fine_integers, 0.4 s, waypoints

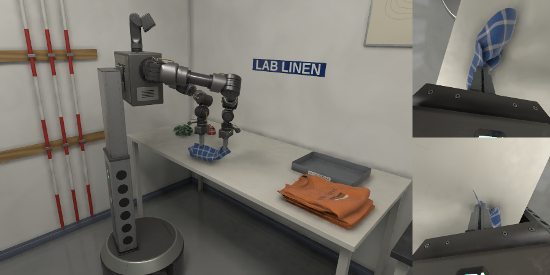R 495 -246 110, -4 2 -100, -85 -53 2, 2. L 399 -117 106, -6 -12 -99, 85 52 -11, 2. Base. Camera -388 -1642 736, 45 83 -32, 88 -47 1
49459,-24646,10958,-27436,15261,678,231,39860,-11699,10551,15175,27346,-2081,227,0,0,0

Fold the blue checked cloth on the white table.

50719,-22043,16134,-26948,15821,1108,0,42757,-7834,16348,15583,26729,-877,0,-1,0,-3
